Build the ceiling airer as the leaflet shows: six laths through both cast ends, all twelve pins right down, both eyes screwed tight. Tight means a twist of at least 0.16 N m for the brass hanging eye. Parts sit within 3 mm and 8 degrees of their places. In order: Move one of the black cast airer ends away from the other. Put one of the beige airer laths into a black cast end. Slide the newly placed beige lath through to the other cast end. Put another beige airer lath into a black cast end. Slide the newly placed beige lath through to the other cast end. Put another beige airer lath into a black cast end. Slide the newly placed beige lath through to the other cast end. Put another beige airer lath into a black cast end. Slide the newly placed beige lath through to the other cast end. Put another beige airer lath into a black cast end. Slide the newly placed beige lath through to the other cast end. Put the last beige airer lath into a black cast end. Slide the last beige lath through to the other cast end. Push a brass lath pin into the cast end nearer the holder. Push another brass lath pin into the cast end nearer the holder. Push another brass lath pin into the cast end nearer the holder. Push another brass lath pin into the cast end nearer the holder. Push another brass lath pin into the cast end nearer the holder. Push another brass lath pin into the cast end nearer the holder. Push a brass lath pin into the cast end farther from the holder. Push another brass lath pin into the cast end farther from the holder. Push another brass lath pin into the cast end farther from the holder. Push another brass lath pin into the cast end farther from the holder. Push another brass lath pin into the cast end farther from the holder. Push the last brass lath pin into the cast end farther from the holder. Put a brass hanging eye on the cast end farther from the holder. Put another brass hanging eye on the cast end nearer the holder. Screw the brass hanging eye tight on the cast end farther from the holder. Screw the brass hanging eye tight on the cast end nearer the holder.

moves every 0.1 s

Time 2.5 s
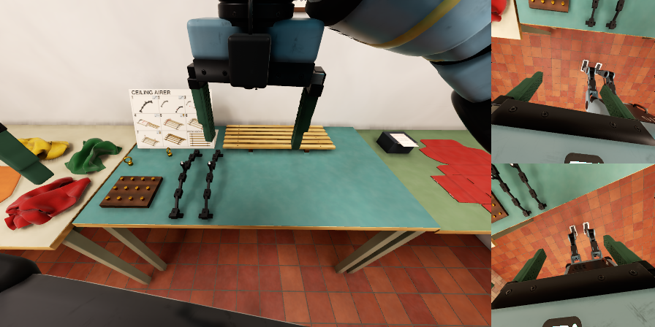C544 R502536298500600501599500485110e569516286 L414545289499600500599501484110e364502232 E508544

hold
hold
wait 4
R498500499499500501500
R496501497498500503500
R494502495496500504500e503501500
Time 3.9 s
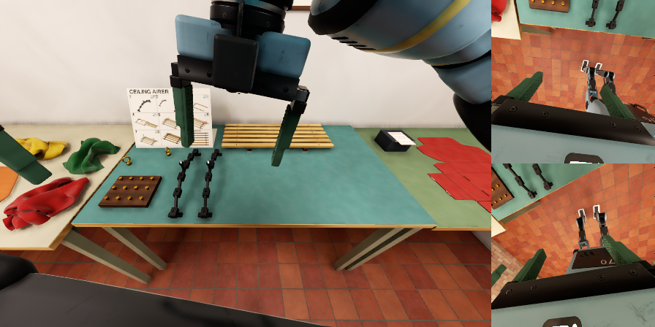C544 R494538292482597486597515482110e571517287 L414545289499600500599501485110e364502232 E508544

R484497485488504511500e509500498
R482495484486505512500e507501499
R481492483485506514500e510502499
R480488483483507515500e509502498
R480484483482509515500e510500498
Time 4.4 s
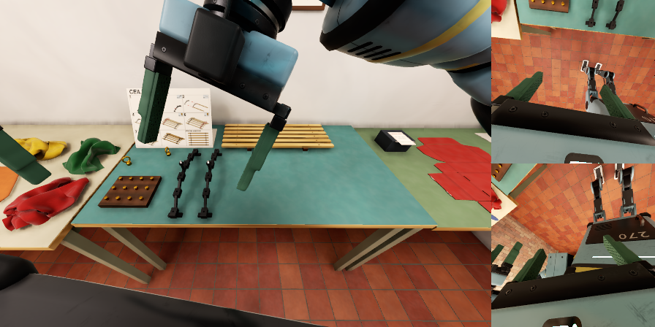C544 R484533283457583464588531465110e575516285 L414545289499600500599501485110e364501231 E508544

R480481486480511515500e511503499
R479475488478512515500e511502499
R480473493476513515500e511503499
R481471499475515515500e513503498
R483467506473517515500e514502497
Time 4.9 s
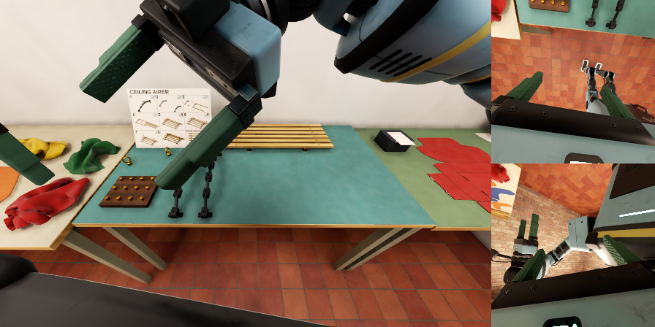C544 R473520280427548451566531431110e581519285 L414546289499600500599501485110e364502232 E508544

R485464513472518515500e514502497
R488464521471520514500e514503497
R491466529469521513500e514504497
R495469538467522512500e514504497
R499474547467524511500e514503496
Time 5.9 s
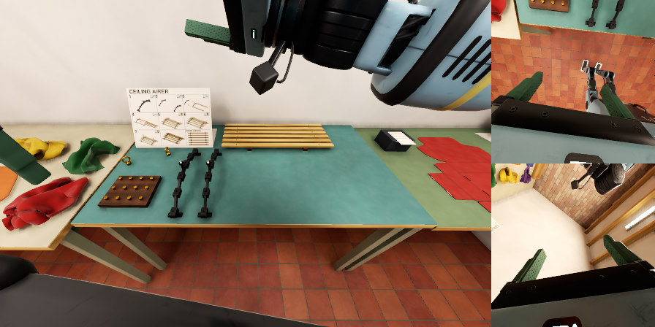C544 R477500327404485525490436424110e596521280 L414545289499600500599501485110e364502231 E508544

R534528561464527504500
R539540556463527503500e514502493
R543547549464527502500e513504494
R546555540465526500500e513505494
R549559530465525499500e513503493
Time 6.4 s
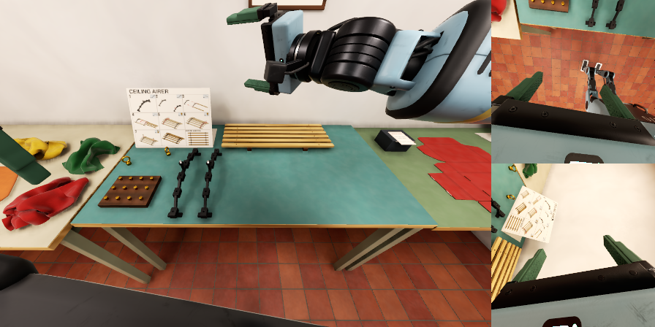C544 R500524353430515569472404492110e603522276 L414545289499600500599501485110e364502231 E508544

R550562520465525498500e512503493
R550561509466524497500
R550561499467522496500
R549560491468521496500
R546555483470520495500
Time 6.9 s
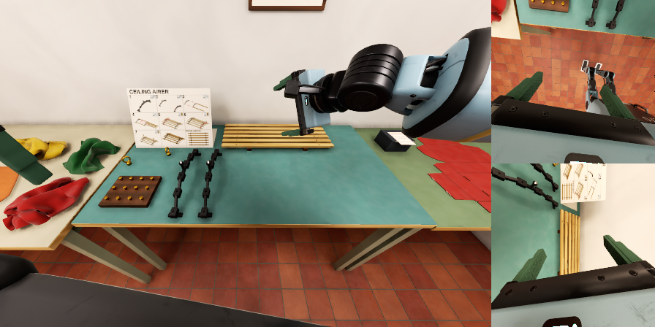C544 R527557354462562569480422559110e610524272 L414545289499600500599501485110e364502232 E508544

R543549477472519495500
R540543472473517495500
R538538469474515494500
R534532468476514494500
R530527467478513494500e505498495
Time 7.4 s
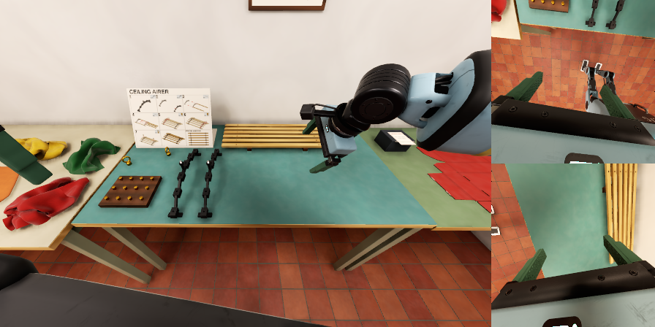C544 R547579337486591539497460592110e614526268 L414545289499600500599501485110e364502232 E508544

R526521467480511495500e504496495
R523516469481509495500
R519512472484508496500
R516509475486506496500
R513507478488505497500
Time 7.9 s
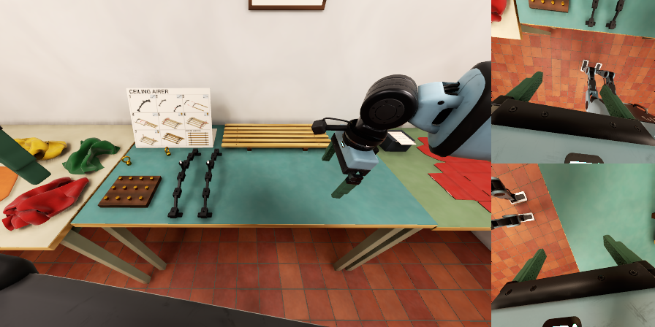C544 R558586321497599510510490599110e617525266 L414545289499600500599501485110e364502231 E508544

R510505482490504497500
R508504486492503498500
R505502491495502498500
R503501495497502499500
hold
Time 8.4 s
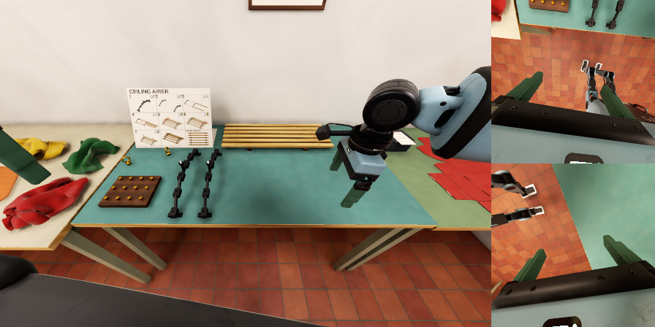C544 R561587316500600500515500599110e618526265 L414545289499600500599501485110e364502231 E508544

R500500500500500500500
R500500500
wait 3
L499501500500499499500
L497502501500498498500
L495504501501498498500
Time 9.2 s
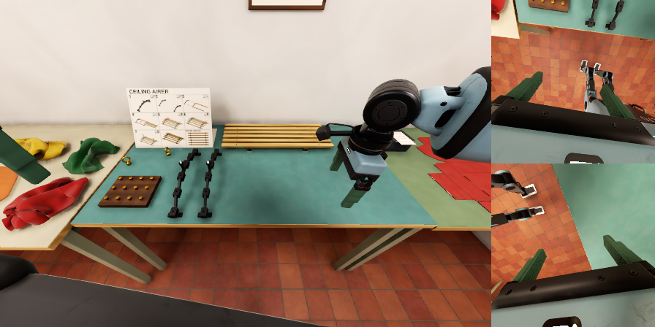C544 R561587316500600500515500599110e618526265 L413545289501600500599499486110e363503231 E508544

L495505501501497497500
L494506501500496496500e494510496
L493508502500495496500e494511495
L493510503501495495500e492516496
L494511503500495494500
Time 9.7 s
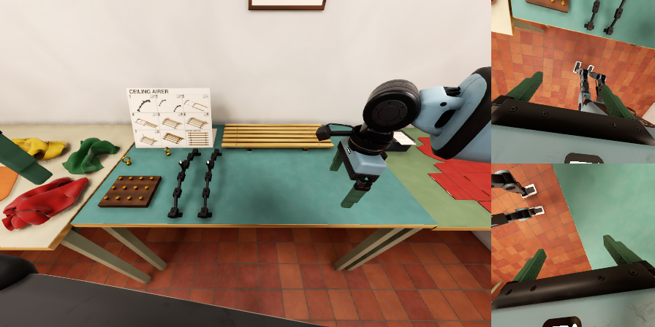C544 R561587316500600500515500599110e618526265 L410550290510600502599491494110e359510229 E508544

L494512504500495494500
L495515505500495494500
L497517505500495493500e490527501
L500517506499496493500e490529505
L502518507499497493500e492528508
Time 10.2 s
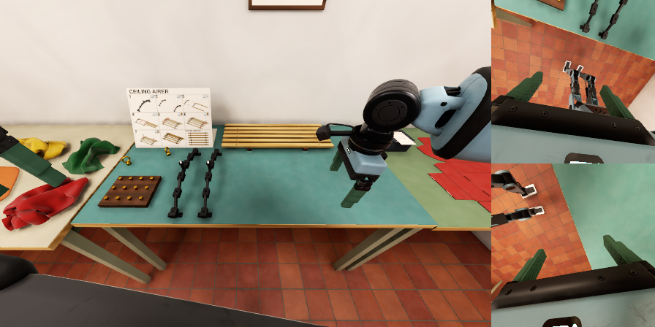C544 R561587316500600500515500599110e618526265 L409558293522598502597478503110e355523230 E508544

L505519508499497493500e493528509
L509520508498498494500e495526514
L512521509498499494500e497526517
L515520510498500495500e497525517
L518519511498501495500e500523523
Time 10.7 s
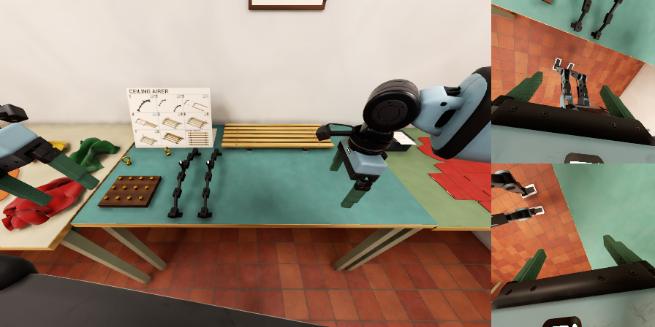C544 R561587316500600500515500599110e618526265 L415569298533594499594467506110e352537238 E508544

L520517510498502496500e501519524
L522517510498502498500
L524516509499503499500
L525515509499504500500e506512529
L524513508499504501500e508505529
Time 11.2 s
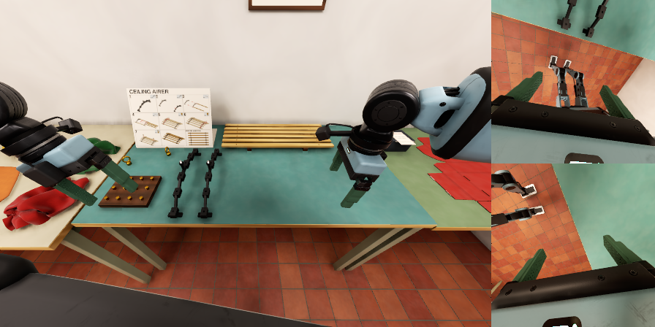C544 R561588316500600500515500599110e618526265 L428578303535594494594465501110e355547252 E508544

L524511508500504502500e509499527
L523511506500505504500e511498529
L521509505500505505500e511496527
L519509505500504506500e511493525
L517507505501504506500e511489522
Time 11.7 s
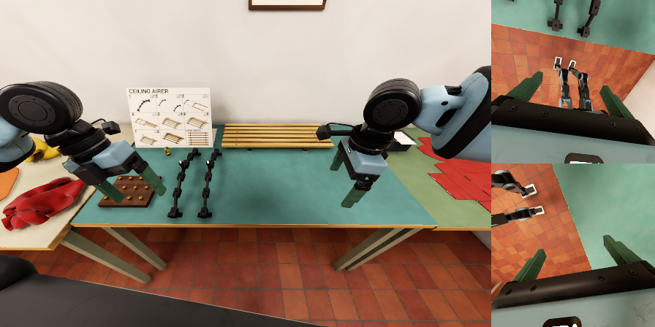C544 R561587316500600500515500599110e618526265 L439583306526596492596474493110e361545267 E508544

L514507505502504507500e511488520
L511507504502503507500e512486518
L509506504502502507500e510486515
L506505504502502507500e510485513
L504504503503502507500e510485511
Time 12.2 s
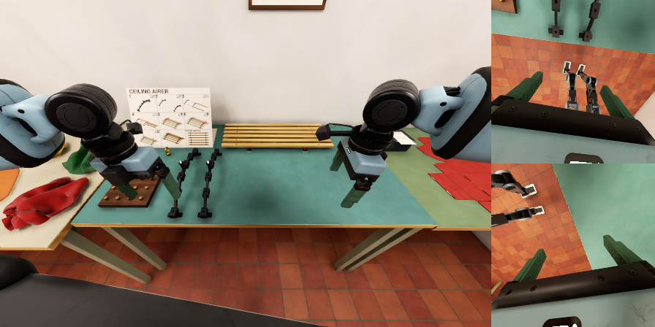C544 R561587316500600500515500599110e618526265 L444586308512599495598487487110e367538276 E508544

L503502503503501506500e509486509
L501503503502501506500e508488508
L500502504502501506500
L500501503502501504500e506490505
L500502502501500503500
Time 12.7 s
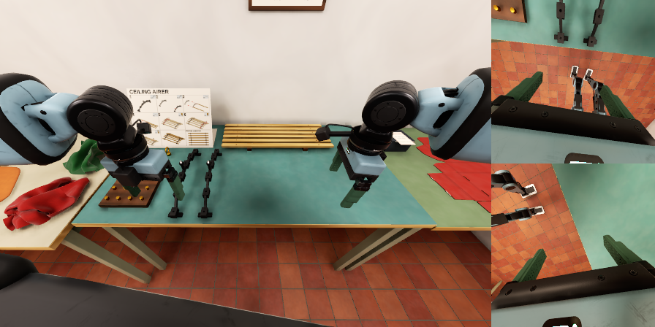C544 R561588316500600500515500599110e618526265 L445588310502600499599497485110e371532281 E508544

Re500499500 L499500502501500503500e504492502
Le502495501
hold
L500499500501500500500
L500501500
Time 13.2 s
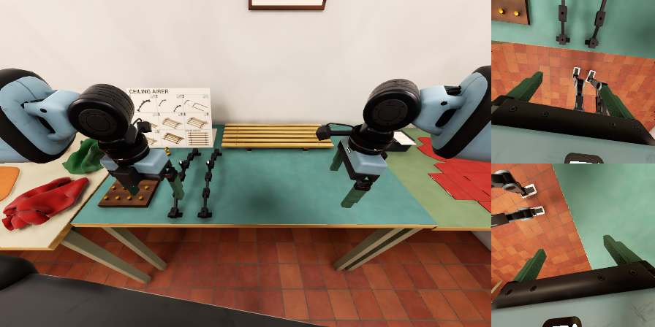C544 R561587316500600500515500599110e618525265 L444587310500600500599500485110e372529281 E508544

hold
hold
B503499501
B511496503
B522491506
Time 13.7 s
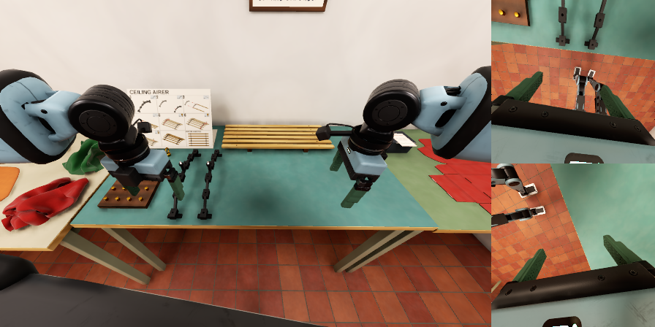C544 R562587316500600501515499599110e618525264 L445587311500600501599500485110e373529281 E508544

B533487508
B542483511
B550481513
B555479514
B559477515
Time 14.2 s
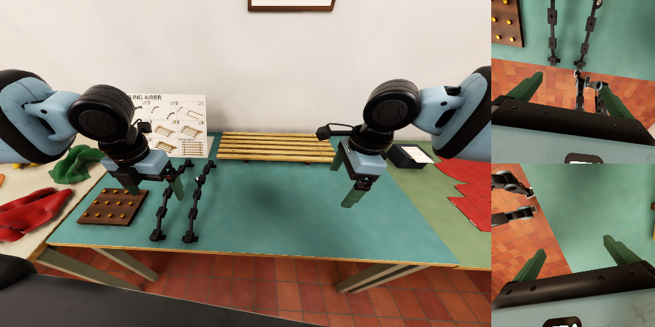C544 R561587316500600500515500599110e617525261 L444587311500600500599500485110e371529279 E508544

B561477516
B560477516
B558478516
B554480514
B546482512
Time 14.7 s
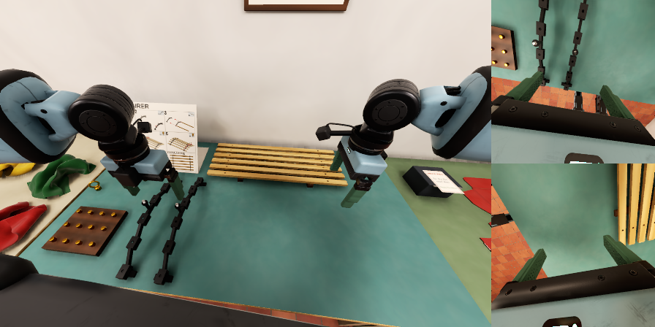C544 R561587316500600500515500599110e616525261 L444587310500600500599500485110e371529278 E508544

B539485510
B529488508
B518493505
B508497502
hold
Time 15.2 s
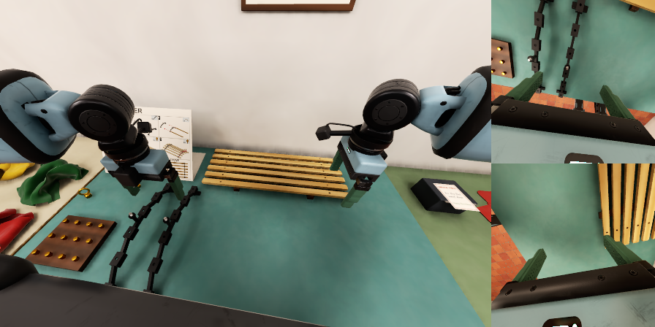C544 R561587316500600500515500599110e618525264 L444587310500600500599500485110e372529280 E508544

hold
hold
hold
hold
hold
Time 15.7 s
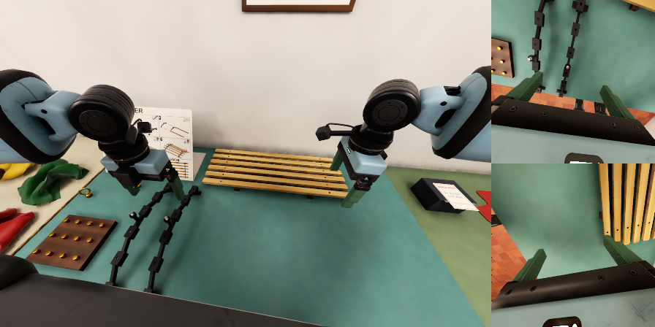C544 R561587316500600500515500599110e618525264 L444587310500600500599500485110e372529281 E508544

hold
L499509499500500500460
L499519498500500500460
L498527497500499500460
L498530497500499500460
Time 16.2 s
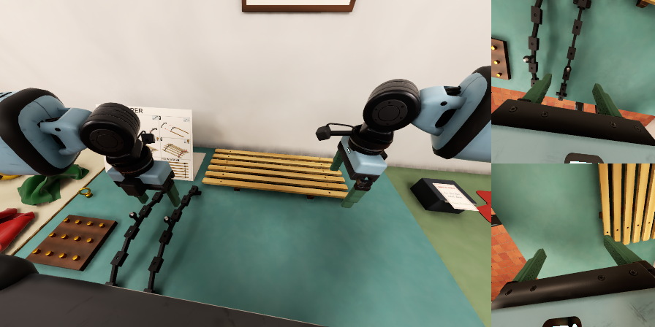C544 R561587316500600500515500599110e618525265 L444596309500600500599500486071e372532281 E508544

L498526497500500500465
L498519497500500500500
L499510498
hold
L500500500
hold
